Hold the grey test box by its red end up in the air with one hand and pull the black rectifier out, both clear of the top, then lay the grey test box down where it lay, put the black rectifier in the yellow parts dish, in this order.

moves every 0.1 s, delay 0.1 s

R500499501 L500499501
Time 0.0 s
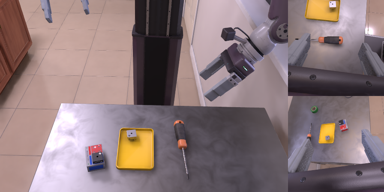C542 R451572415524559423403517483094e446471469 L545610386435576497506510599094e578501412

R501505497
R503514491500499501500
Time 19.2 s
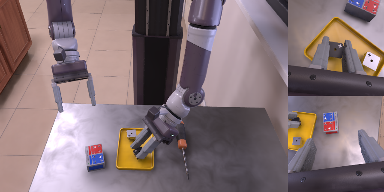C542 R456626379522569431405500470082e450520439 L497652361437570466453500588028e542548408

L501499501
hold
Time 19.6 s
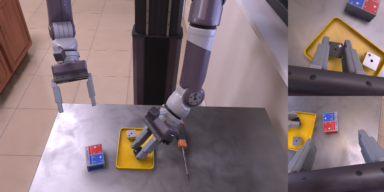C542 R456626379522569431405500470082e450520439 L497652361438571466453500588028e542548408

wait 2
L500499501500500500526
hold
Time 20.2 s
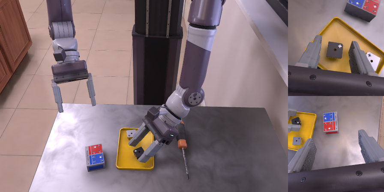C542 R456626379522569431405500470082e450520439 L497652361438571466453500588054e542548408

L502494502
L505485504
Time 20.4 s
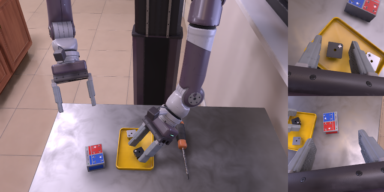C542 R456626379522569431405500470082e450520439 L497652361438571466453500588054e542548408

L509474505
L513465507
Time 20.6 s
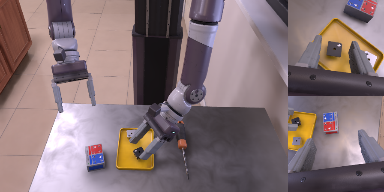C542 R456626379522569431405500470082e450520439 L498648362438571466452500588054e542545408

L516459510
L518458511
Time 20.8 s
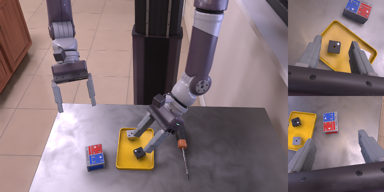C542 R456626379522569431405500470082e450520439 L501641363438570466452500588054e544537407

L518463511
L514471509
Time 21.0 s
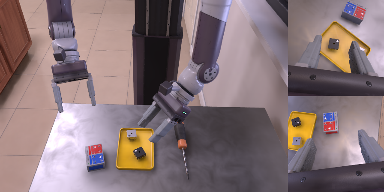C542 R456626379522569431405500470082e450520439 L505632365438570466452501588054e546528407

L509481506
L504491503
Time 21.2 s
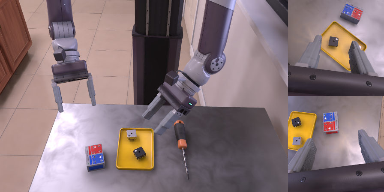C542 R456626379522569431405500470082e450520439 L507628366438570466452500588054e548521408

hold
hold
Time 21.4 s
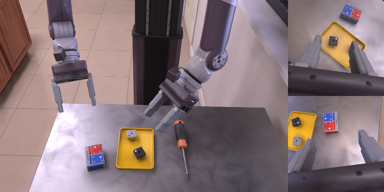C542 R456626379522569431405500470082e450520439 L508626367438571466452500588054e549519408

hold
hold
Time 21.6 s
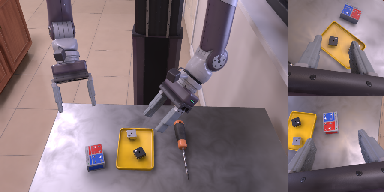C542 R456626379522569431405500470082e450520439 L508626367438571466452500588054e549519408

hold
hold
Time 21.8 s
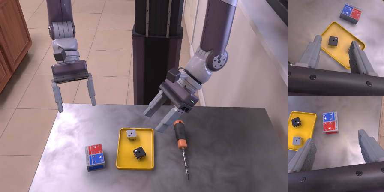C542 R456626379522569431405500470082e450520439 L508626367438571466452500588054e549519408

hold
hold
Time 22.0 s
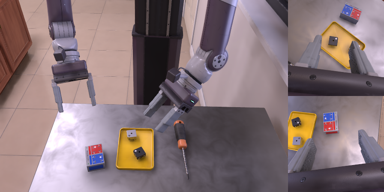C542 R456626379522569431405500470082e450520439 L508626367438571466453500588054e549519408

hold
hold
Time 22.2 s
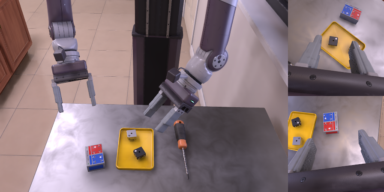C542 R456626379522569431405500470082e450520439 L508626367438571466453500588054e549519408

done
